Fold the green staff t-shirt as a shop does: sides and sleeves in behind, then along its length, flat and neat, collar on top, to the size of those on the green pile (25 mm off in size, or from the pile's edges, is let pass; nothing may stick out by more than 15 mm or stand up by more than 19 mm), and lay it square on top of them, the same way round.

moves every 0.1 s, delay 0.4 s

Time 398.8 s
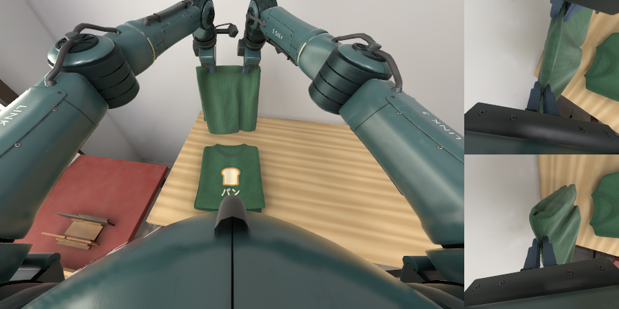C550 R515564413489583554501554416007e547529314 L487563411505584555500555416007e450527314 E500550

R501501500500501497500 L500502500
R501502500 L499503500
R501503500501501498500 L499503500
R501504500 L499503500
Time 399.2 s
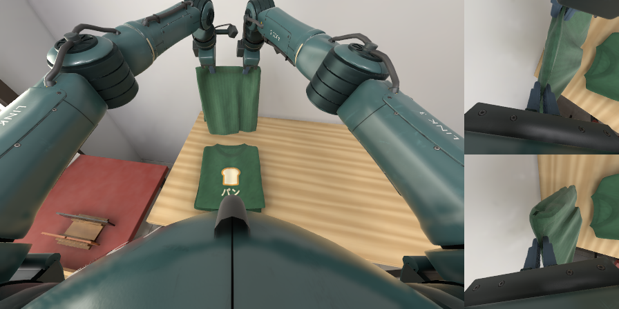C550 R515564413492584554500554416007e544529313 L487563411505584555500555416007e450527314 E500550

R501504500500501499500 L499504500
R500504501 L499504500
R500504500 L499504500
R500504500 L500504500
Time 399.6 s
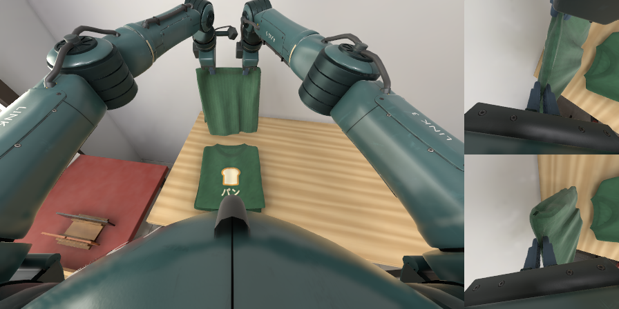C550 R515565413496584554501554416007e543529313 L487565410505584555500555416007e449527314 E500550

R502505500 L501505500
R500505500 L499505500
R500504500 L499504501
R500503500 L499503501
